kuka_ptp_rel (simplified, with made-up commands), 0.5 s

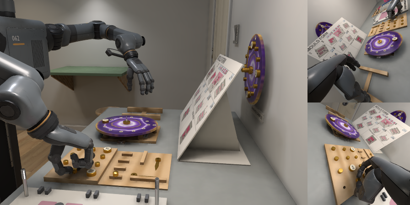R joints 96 104 -123 117 118 -23 -34, 488 -376 3, 0 0 -100, 76 65 0, 1, tips 17 33 107, 25 56 108, 6 44 71, -13 40 63. L joints 67 87 -70 115 -89 43 -173, 507 156 101, -1 0 -100, -80 60 0, 82, tips 17 3 124, 28 -96 124, 6 -96 125, -17 -96 121. Torso joints 625. Base. Camera 765 -876 313, -17 95 -25, 98 18 0

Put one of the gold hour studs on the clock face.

R: PTP_REL {A1 2.92, A2 0.63, A3 2.90, A4 4.25, A5 -9.49, A6 -3.75, A7 13.30}
R: GRIP(0.1)
R: SET_middle({middle_x 0.0, middle_y 0.1, middle_z -4.6})
R: SET_ring({ring_x -0.1, ring_y 0.8, ring_z -3.8})
L: PTP_REL {A1 -0.07, A2 -0.12, A3 -0.04, A4 -0.27, A5 0.15, A6 -0.04, A7 -0.26}
